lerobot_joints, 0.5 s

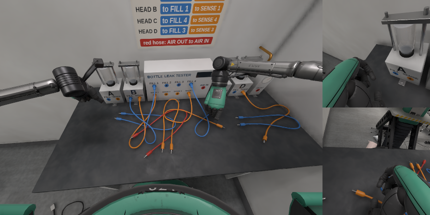R joints 99 45 -114 85 -62 97 70, 409 -267 928, -5 -31 -95, -88 47 -11, 13, tips 17 27 107, 17 67 108, 6 43 74, -10 40 66, -22 39 59. L joints 86 74 -92 128 42 -84 119, 462 292 978, 21 -16 -96, -58 -82 1, 14, tips 17 -27 107, 17 -67 108, 6 -44 74, -10 -40 66, -21 -39 59. Torso joints 301. Base. Head 0 47. Camera 109 0 1351, 63 0 -78, 0 -100 0
{"right_j1.pos": 98.8, "right_j2.pos": 45.0, "right_j3.pos": -114.0, "right_j4.pos": 84.5, "right_j5.pos": -62.1, "right_j6.pos": 96.9, "right_j7.pos": 70.1, "right_grip.pos": 14, "right_thumb_x.pos": 17.0, "right_thumb_y.pos": 26.8, "right_thumb_z.pos": 106.5, "right_index_x.pos": 17.2, "right_index_y.pos": 67.0, "right_index_z.pos": 107.6, "right_middle_x.pos": 6.4, "right_middle_y.pos": 43.4, "right_middle_z.pos": 73.8, "right_ring_x.pos": -10.1, "right_ring_y.pos": 40.0, "right_ring_z.pos": 66.1, "right_little_x.pos": -21.8, "right_little_y.pos": 39.0, "right_little_z.pos": 59.2, "left_j1.pos": 85.7, "left_j2.pos": 74.4, "left_j3.pos": -92.5, "left_j4.pos": 128.4, "left_j5.pos": 42.2, "left_j6.pos": -84.4, "left_j7.pos": 118.8, "left_grip.pos": 14, "left_thumb_x.pos": 16.8, "left_thumb_y.pos": -26.9, "left_thumb_z.pos": 106.6, "left_index_x.pos": 17.2, "left_index_y.pos": -67.1, "left_index_z.pos": 107.5, "left_middle_x.pos": 6.3, "left_middle_y.pos": -43.7, "left_middle_z.pos": 73.9, "left_ring_x.pos": -10.0, "left_ring_y.pos": -40.4, "left_ring_z.pos": 65.9, "left_little_x.pos": -21.0, "left_little_y.pos": -39.4, "left_little_z.pos": 59.3, "t1.pos": 301.0, "forward.pos": 0.0, "left.pos": 0.0, "turn_left.pos": 0.0, "pan.pos": 0.1, "tilt.pos": 47.0}

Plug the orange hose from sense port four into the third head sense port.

{"right_j1.pos": 97.2, "right_j2.pos": 46.4, "right_j3.pos": -114.4, "right_j4.pos": 85.4, "right_j5.pos": -63.4, "right_j6.pos": 94.7, "right_j7.pos": 69.2, "right_grip.pos": 14, "right_thumb_x.pos": 17.0, "right_thumb_y.pos": 26.8, "right_thumb_z.pos": 106.5, "right_index_x.pos": 17.2, "right_index_y.pos": 67.4, "right_index_z.pos": 107.7, "right_middle_x.pos": 5.7, "right_middle_y.pos": 43.5, "right_middle_z.pos": 74.2, "right_ring_x.pos": -10.1, "right_ring_y.pos": 40.2, "right_ring_z.pos": 65.6, "right_little_x.pos": -21.0, "right_little_y.pos": 39.7, "right_little_z.pos": 58.5, "left_j1.pos": 85.7, "left_j2.pos": 74.4, "left_j3.pos": -92.5, "left_j4.pos": 128.4, "left_j5.pos": 42.1, "left_j6.pos": -84.4, "left_j7.pos": 118.8, "left_grip.pos": 14, "left_thumb_x.pos": 16.8, "left_thumb_y.pos": -26.2, "left_thumb_z.pos": 106.2, "left_index_x.pos": 17.3, "left_index_y.pos": -67.2, "left_index_z.pos": 107.2, "left_middle_x.pos": 6.3, "left_middle_y.pos": -43.8, "left_middle_z.pos": 73.6, "left_ring_x.pos": -10.0, "left_ring_y.pos": -40.4, "left_ring_z.pos": 65.7, "left_little_x.pos": -20.7, "left_little_y.pos": -39.4, "left_little_z.pos": 59.2, "t1.pos": 300.9, "forward.pos": 0.0, "left.pos": 0.0, "turn_left.pos": 0.0, "pan.pos": 0.1, "tilt.pos": 47.0}
